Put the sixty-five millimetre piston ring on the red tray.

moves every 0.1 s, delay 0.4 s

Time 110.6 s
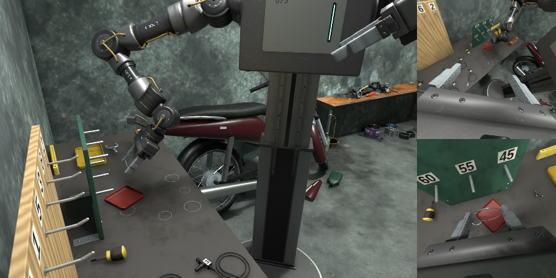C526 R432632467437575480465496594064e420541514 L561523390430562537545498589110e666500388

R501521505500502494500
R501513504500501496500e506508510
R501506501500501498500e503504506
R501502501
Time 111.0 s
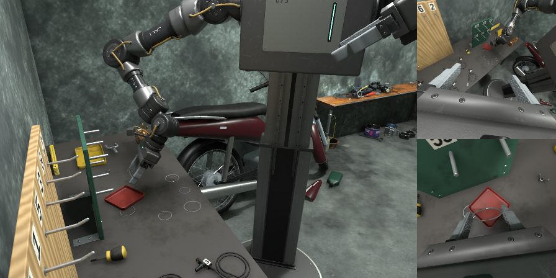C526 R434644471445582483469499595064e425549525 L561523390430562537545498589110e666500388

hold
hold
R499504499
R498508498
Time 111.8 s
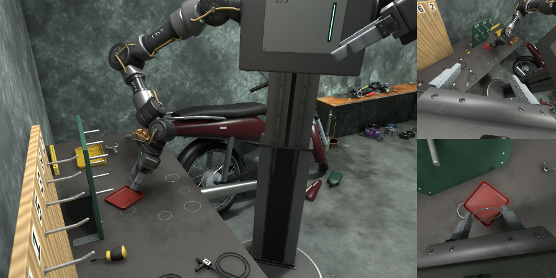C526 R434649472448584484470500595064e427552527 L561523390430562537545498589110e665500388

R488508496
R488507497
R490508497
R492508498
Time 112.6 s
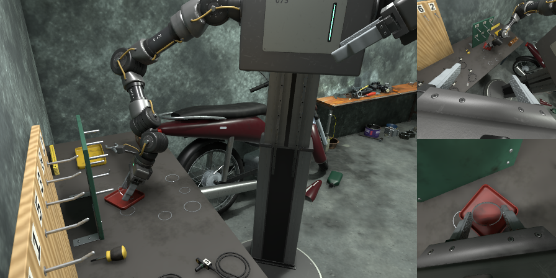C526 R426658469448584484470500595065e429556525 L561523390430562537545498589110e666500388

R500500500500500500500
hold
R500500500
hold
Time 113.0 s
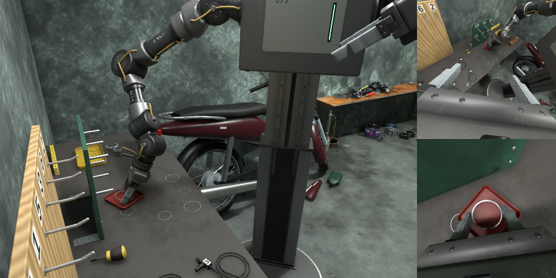C526 R425659468448584483469500595064e429557525 L561523390430562537545498589110e666500388

R500500500500500500508
hold
hold
hold
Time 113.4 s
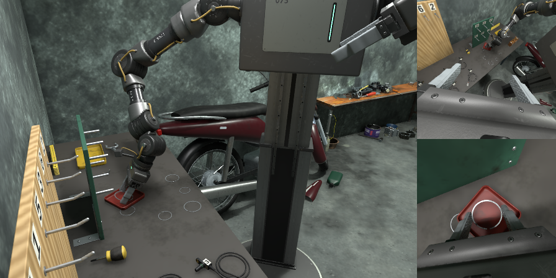C526 R425660468448584484470500595064e429557525 L561523390430562537545498589110e665500388

hold
hold
R501497500
R502492500
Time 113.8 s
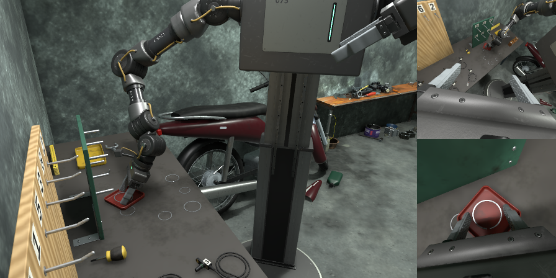C526 R425660468448584484470500595072e429557525 L561523390430562537545498589110e665500388

R506484502500500500507
R513476504
R516475505500500501520
R513481504
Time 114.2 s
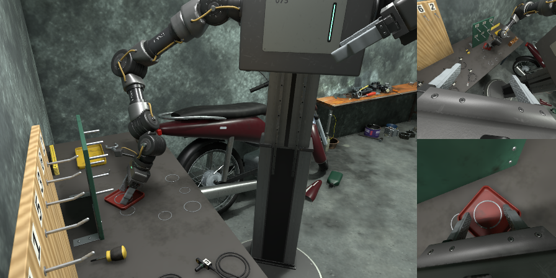C526 R425658468448584484470500595072e429556525 L561523390430562537545498589110e665500388

R509488503499500502500
R507491502499500503500
R507491502
R508491501499500502500
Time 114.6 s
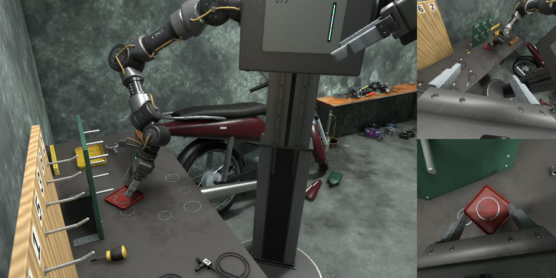C526 R431649470448584483470500595092e427552527 L561523390430562537545498589110e665500388

R507490502499500503500
R510491501499500503500
R508491502500500503500
R504493502500500502500
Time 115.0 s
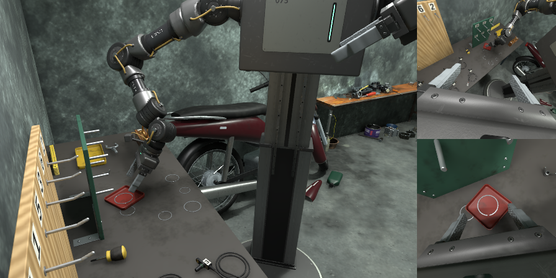C526 R434646471445582482470500595092e426550525 L561523390430562537545498589110e665500388

R499496502e494492483
R500499502e495492489
Re496492491
R501500501e497494495
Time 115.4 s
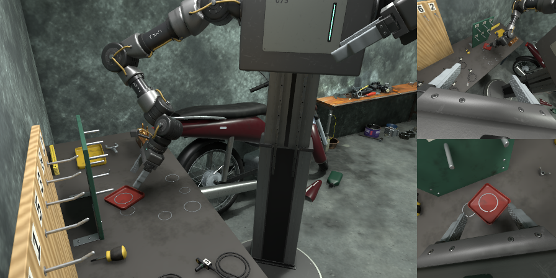C526 R437642471442580482470500595092e423548516 L561523390430562537545498589110e666500388

Re497493493
Re496493492
hold
Re499499494
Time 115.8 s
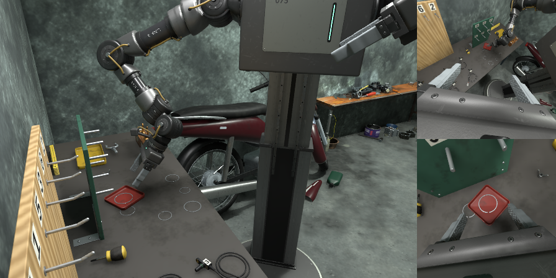C526 R436642472442579481470500595092e422546513 L561523390430562537545498589110e665500388

R501500503500501500506
R505493503499501505500
R511486506498500510508
R511484503497500511500
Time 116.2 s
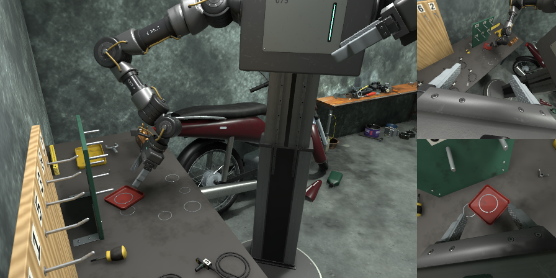C526 R437642471442579481470500595092e421544509 L561523390430562537545498589110e666500388

R508488502497500508500
R504494502499500505500
hold
hold
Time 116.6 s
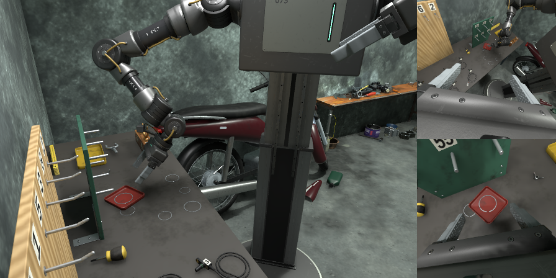C526 R440637472434573479470500595100e422545502 L561523390430562537545498589110e665500388

hold
hold
hold
hold
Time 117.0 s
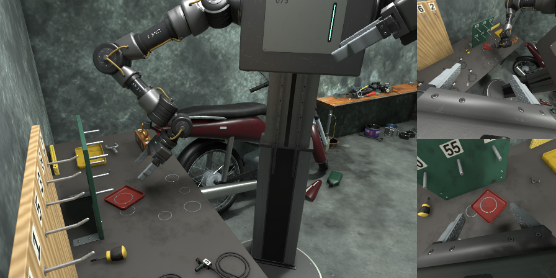C526 R441636473431569478470500595100e423547501 L561523390430562537545498589110e665500388

hold
hold
hold
hold
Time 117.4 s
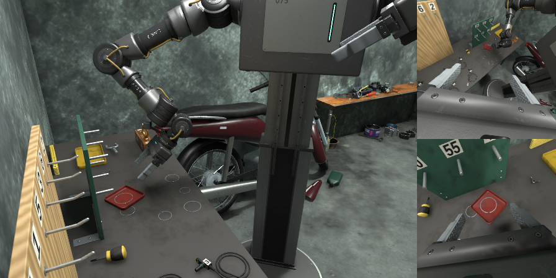C526 R441636473431569479470500595100e423547501 L561523390430562537545498589110e665500388

hold
hold
hold
hold
hold
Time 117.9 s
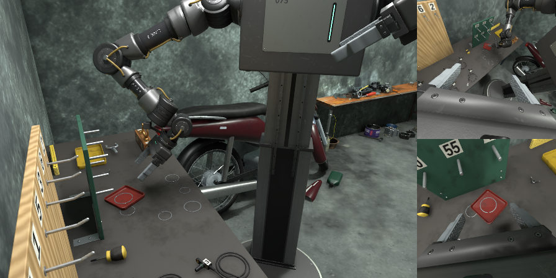C526 R441636473431569479470500595100e423547501 L561523390430562537545498589110e665500388

hold
hold
hold
hold
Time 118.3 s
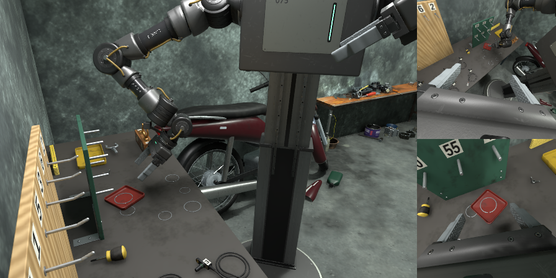C526 R441636473431569479470500595100e423547501 L561523390430562537545498589110e665500388

done
